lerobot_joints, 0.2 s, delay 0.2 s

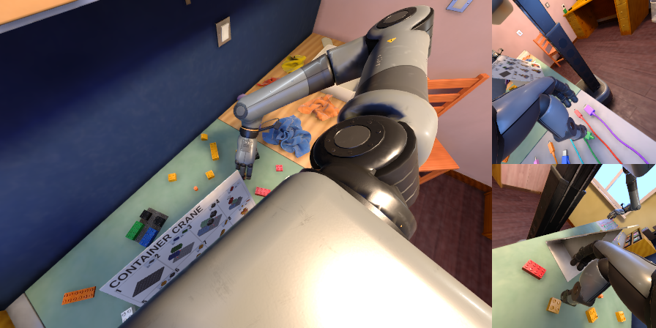R joints 55 89 -87 121 121 -56 -102, 342 -272 147, 1 1 -100, -56 83 0, 55, tips 16 11 124, 27 82 125, 6 82 124, -13 40 66. L joints -58 50 33 92 97 -95 -140, 17 580 106, -1 0 -100, 12 99 0, 50, tips 17 -13 124, 27 -80 125, 6 -80 124, -13 -40 67. Torso joints 780. Base. Camera 101 -44 738, 38 -34 -86, -66 -75 0
{"right_j1.pos": 55.3, "right_j2.pos": 89.3, "right_j3.pos": -86.7, "right_j4.pos": 121.2, "right_j5.pos": 121.4, "right_j6.pos": -55.9, "right_j7.pos": -101.6, "right_grip.pos": 58, "right_thumb_x.pos": 16.5, "right_thumb_y.pos": 10.5, "right_thumb_z.pos": 123.8, "right_index_x.pos": 26.8, "right_index_y.pos": 82.3, "right_index_z.pos": 124.8, "right_middle_x.pos": 5.6, "right_middle_y.pos": 82.3, "right_middle_z.pos": 124.5, "right_ring_x.pos": -13.1, "right_ring_y.pos": 40.2, "right_ring_z.pos": 66.2, "left_j1.pos": -58.0, "left_j2.pos": 49.8, "left_j3.pos": 33.1, "left_j4.pos": 91.8, "left_j5.pos": 96.9, "left_j6.pos": -95.4, "left_j7.pos": -139.6, "left_grip.pos": 52, "left_thumb_x.pos": 17.1, "left_thumb_y.pos": -13.2, "left_thumb_z.pos": 123.7, "left_index_x.pos": 26.5, "left_index_y.pos": -79.6, "left_index_z.pos": 124.7, "left_middle_x.pos": 5.6, "left_middle_y.pos": -80.2, "left_middle_z.pos": 124.4, "left_ring_x.pos": -13.1, "left_ring_y.pos": -40.1, "left_ring_z.pos": 66.5, "t1.pos": 779.9, "forward.pos": 0.0, "left.pos": 0.0, "turn_left.pos": 0.0}

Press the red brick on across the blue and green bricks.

{"right_j1.pos": 48.9, "right_j2.pos": 92.3, "right_j3.pos": -93.2, "right_j4.pos": 126.0, "right_j5.pos": 115.2, "right_j6.pos": -46.8, "right_j7.pos": -105.1, "right_grip.pos": 58, "right_thumb_x.pos": 16.6, "right_thumb_y.pos": 10.2, "right_thumb_z.pos": 123.7, "right_index_x.pos": 26.7, "right_index_y.pos": 82.4, "right_index_z.pos": 124.8, "right_middle_x.pos": 5.6, "right_middle_y.pos": 82.1, "right_middle_z.pos": 124.4, "right_ring_x.pos": -13.4, "right_ring_y.pos": 40.1, "right_ring_z.pos": 65.9, "left_j1.pos": -58.2, "left_j2.pos": 49.8, "left_j3.pos": 33.4, "left_j4.pos": 92.1, "left_j5.pos": 97.1, "left_j6.pos": -95.6, "left_j7.pos": -139.4, "left_grip.pos": 52, "left_thumb_x.pos": 17.2, "left_thumb_y.pos": -13.3, "left_thumb_z.pos": 123.7, "left_index_x.pos": 26.7, "left_index_y.pos": -80.3, "left_index_z.pos": 124.7, "left_middle_x.pos": 5.6, "left_middle_y.pos": -80.3, "left_middle_z.pos": 124.3, "left_ring_x.pos": -13.1, "left_ring_y.pos": -40.1, "left_ring_z.pos": 66.6, "t1.pos": 777.6, "forward.pos": 0.0, "left.pos": 0.0, "turn_left.pos": 0.0}
